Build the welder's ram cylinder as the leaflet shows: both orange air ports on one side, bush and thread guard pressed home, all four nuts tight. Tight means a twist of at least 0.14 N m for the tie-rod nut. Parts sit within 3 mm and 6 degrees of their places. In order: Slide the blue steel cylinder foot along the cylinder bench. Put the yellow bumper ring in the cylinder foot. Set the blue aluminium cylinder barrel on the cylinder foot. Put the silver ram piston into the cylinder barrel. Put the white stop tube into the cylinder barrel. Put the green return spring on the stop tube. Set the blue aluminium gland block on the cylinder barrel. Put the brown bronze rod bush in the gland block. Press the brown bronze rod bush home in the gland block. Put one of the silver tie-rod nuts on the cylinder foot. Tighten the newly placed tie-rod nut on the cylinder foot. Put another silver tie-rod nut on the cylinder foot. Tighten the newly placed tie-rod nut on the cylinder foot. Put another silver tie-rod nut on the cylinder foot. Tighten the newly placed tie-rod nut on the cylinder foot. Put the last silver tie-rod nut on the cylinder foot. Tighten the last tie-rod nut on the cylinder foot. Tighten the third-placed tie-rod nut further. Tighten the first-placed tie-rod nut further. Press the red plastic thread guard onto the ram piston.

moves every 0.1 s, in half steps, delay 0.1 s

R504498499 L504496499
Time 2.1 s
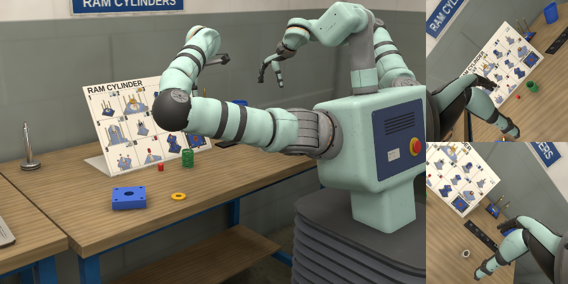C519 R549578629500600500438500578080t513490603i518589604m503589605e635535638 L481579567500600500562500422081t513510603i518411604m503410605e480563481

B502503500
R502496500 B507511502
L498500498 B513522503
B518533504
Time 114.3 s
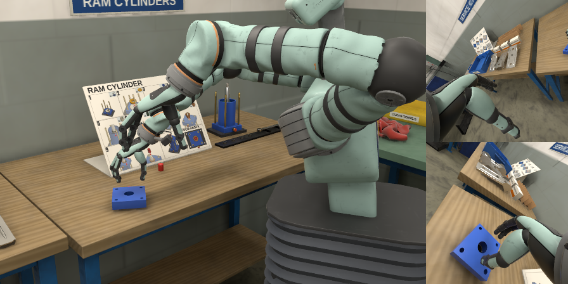C519 R445625531500600500402500482050t513508604i518571606m503570605e513555590 L475567437500600500600500503081t513510603i518411604m503410605e565527403

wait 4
R502500502t500494500i500505499m500506500
R504504501t500489500i500510499m500511500
R504506499t500484499i500515499m500516500
R502506500t500483497i500517497m500518499
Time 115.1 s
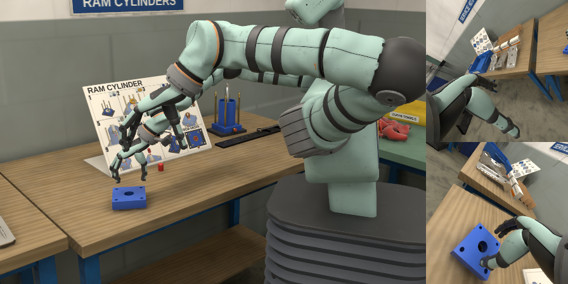C519 R445626531500600500402500482063t513501605i518578605m503577605e513556590 L475567438500600500600500503081t513510603i518411604m503410605e565527403

R502504502t500482494i500517494m500518495
R504504503t501482492i500517491m500517492
R504506503t499485492i500514491m500512492
R504506501t497491494m500509494
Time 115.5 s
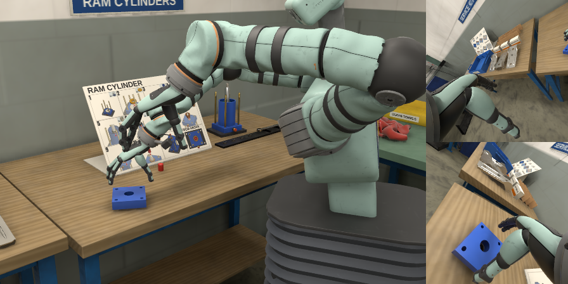C519 R445627531500600500402500482080t514480599i518599598m503599600e513557590 L475567437500600500600500503081t513510603i518411604m503410605e565527403

R504506501t498496497
R504506501t500498498
R504504501
R502508502
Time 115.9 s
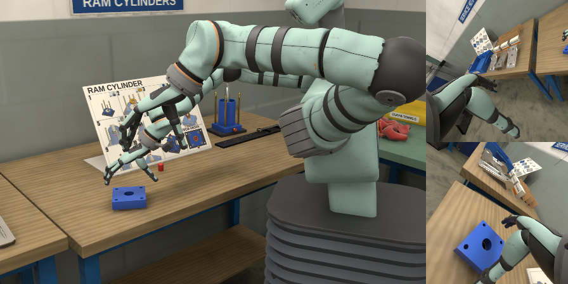C519 R446629531500600500402500482080t512474594i518605594m503605595e513558590 L475567437500600500600500503081t513510603i518411604m503410605e565527403

R502526502
R504544501
R504540499
R502526500
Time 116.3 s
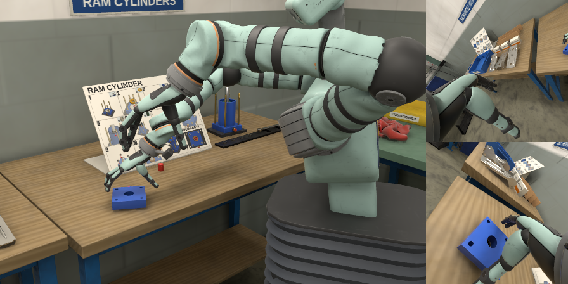C519 R446637531500600500402500482080t513473594i518605594m503605595e512564589 L475567438500600500600500503081t513510603i518411604m503410605e565527403

R502512502
hold
hold
Rt500503502i500498502m500497502
Rt500505503i500496503m500495503
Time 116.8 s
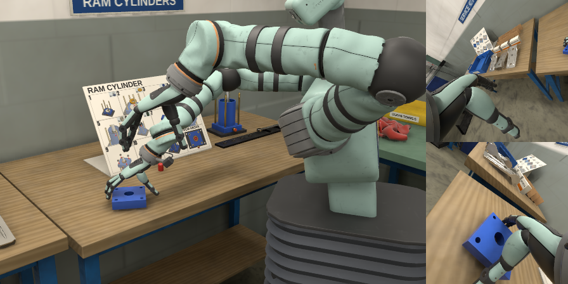C519 R446640531500600500402500482080t512473594i518605594m503605596e512565589 L475567437500600500600500503081t513510603i518411604m503410605e565527403

Ri500496503m500495503
Rt500503502i500495503m500496503
Ri500496503m500496503
Rt500502501i500501500m500496503
R504498501t500502501m500495503
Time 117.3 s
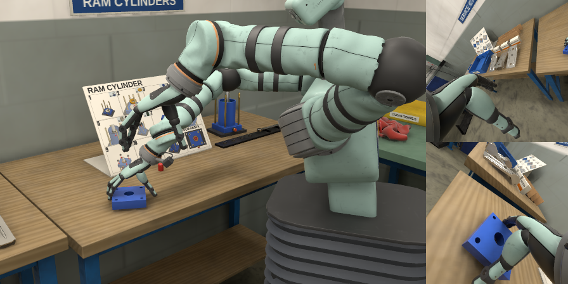C519 R446640531500600500402500482080t513480597i518602597m503598601e512565589 L475567437500600500600500503081t513510603i518411604m503410605e565527403

Rt500503502i500501499m500501500
Rt500503502m500501499
Rt500503502
Rt500503502
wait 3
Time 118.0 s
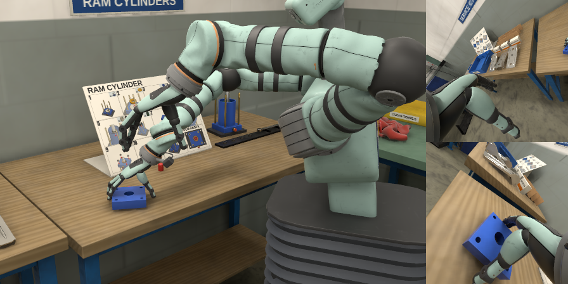C519 R446640531500600500402500482080t512484601i518602596m503600600e512565589 L475567437500600500600500503081t513510603i518411604m503410605e565527403

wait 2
Rt500504501i500494503m500496501
Rt501517504i499487505m500492502
Rt501530505i499480507m500488503
Rt502530503i499480506m500488502
Rt501524501i500482505m500490502
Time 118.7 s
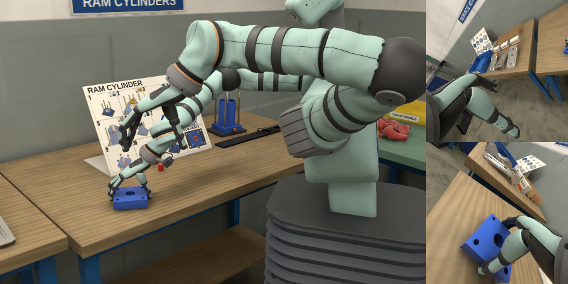C519 R446639531500600500402500482080t513496604i517594600m503594601e512565589 L475567437500600500600500503081t513510603i518411604m503410605e565527403

Rt501524501
Rt501524501i500481505m500489502
Rt500525501
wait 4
R504498501
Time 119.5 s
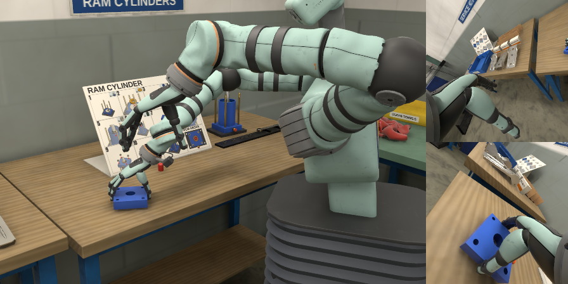C519 R446639531500600500402500482080t513496604i518594600m503594601e512565589 L475567437500600500600500503081t513510603i518411604m503410605e565527403

R504494501
R502488502
R502478502
R502468502
R504460501
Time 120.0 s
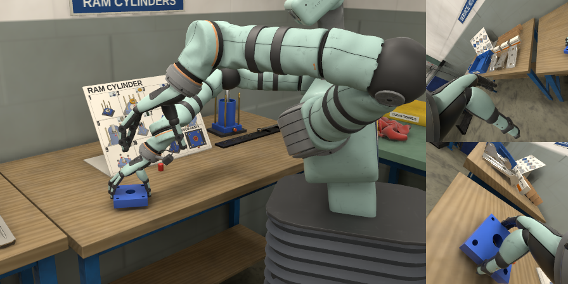C519 R446636532500600500402500482080t513495604i518593600m503593602e512562589 L475567438500600500600500503081t513510603i518411604m503410605e565527404

R504454499
R502454500
R502462502
R502476502
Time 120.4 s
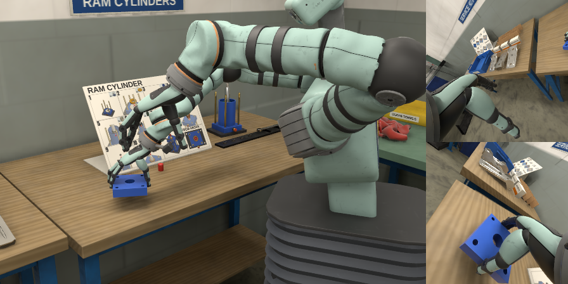C519 R446628532500600500402500482080t513495604i518594600m503593602e513557590 L475567437500600500600500503081t513510603i518411604m503410605e565527403

hold
hold
R510480517500508500500
R519464534500518500500
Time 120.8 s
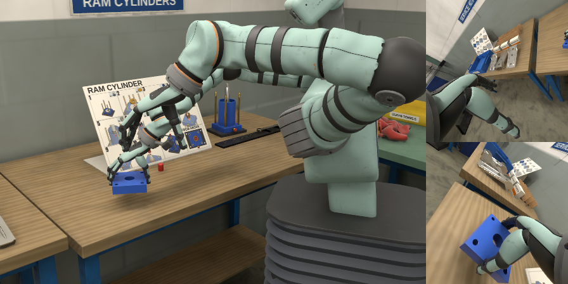C519 R446627533500600500401500484080t513495604i518594600m503593602e513555591 L475567437500600500600500503081t513510603i518411604m503410605e565527404

R525448551500526500500
R531438565500534500500
R534432572500538500500
R534430576500540500500
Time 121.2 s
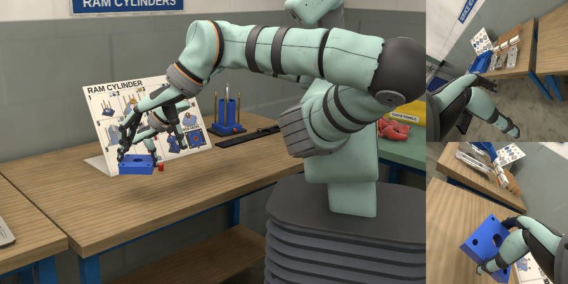C519 R452615546500600499400500508080t513495604i518594600m503593602e518544600 L475567438500600500600500503081t513510603i518411604m503410605e565527404

R534430576502540500500
R534430576502540500500
R534430576502540500500e537458536
R534430576502540498500e538460531
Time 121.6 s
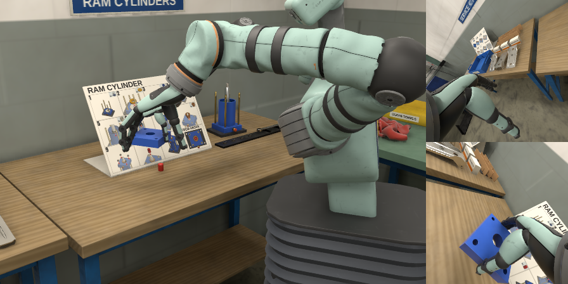C519 R459601562499600500407499538080t513495604i518594600m503593602e527532609 L475567437500600500600500503081t513510603i518411604m503410605e565527403

R534428576500540498500e540458525
R534428576500540500500e543456523
R534428576502540500500
R536430574502540500500
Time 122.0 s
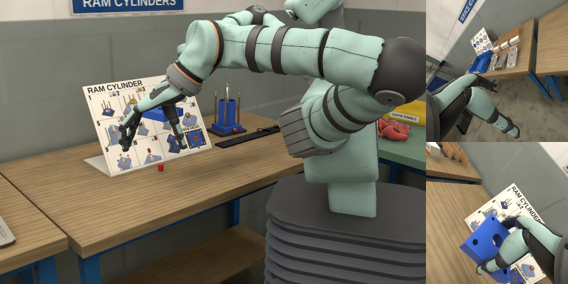C519 R465587579499600500423500563080t513495604i518594600m503593602e537523615 L475567438500600500600500503081t513510603i518411604m503410605e565527403

R536430576502542500500
R534430578502542500500
R534432578502540500500
R537436580502540500500
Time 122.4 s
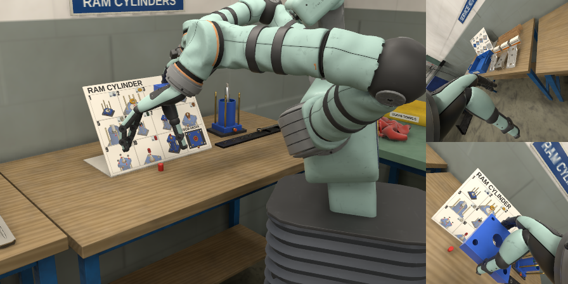C519 R473573596499600500445499584080t513495604i518594600m503593602e547516619 L475567438500600500600500503081t513510603i518411604m503410605e565527403

R539446586500542500500
R540460590500544500500
R542474593502542500500
R543484595502540498500t500527500i499483504m501490501
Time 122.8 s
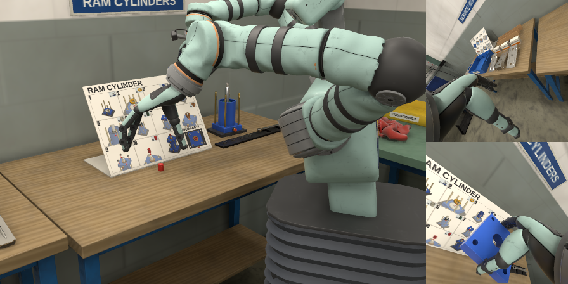C519 R481565615499600500474499597080t513495604i518594600m503593602e556513623 L475567438500600500600500503081t513510603i518411604m503410605e565527403

R543492597502540498500
R543494597502542500500
R545494595502542500500
R545494595502540500500
